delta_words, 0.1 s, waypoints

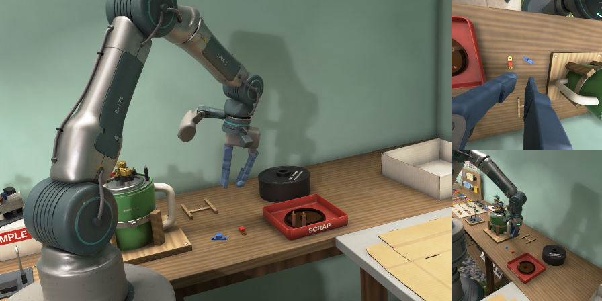R -49 541 1395, -25 97 -3, -97 -25 -5, 20. Camera 681, -3 31 95, 100 10 0

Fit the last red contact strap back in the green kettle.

R right 19 down 76 away 4 ccw 13 tipleft 2
